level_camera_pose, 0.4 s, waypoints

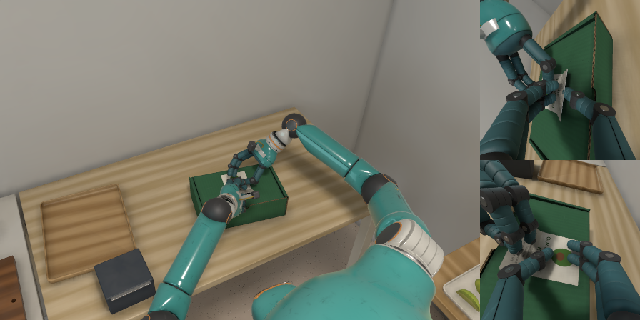R 14 925 945, -69 69 -21, -47 -21 86, 21, tips 0 -19 145, 12 19 147, -12 19 146. L 28 922 881, 27 53 80, 26 76 -59, 7, tips 0 13 146, 12 -10 146, -12 -13 147. Base. Camera 1028, 2 67 74, 100 -3 0
R504731486431569479453479586021t500500500i500500500m500500500 L507731470527553580526576441007t500500500i500500500m500500500 B500500500

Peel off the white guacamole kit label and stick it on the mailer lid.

R504735486432570478452480586026t500496502m500501502 L508730469527553580526576441018t500507499i500495500m500497500
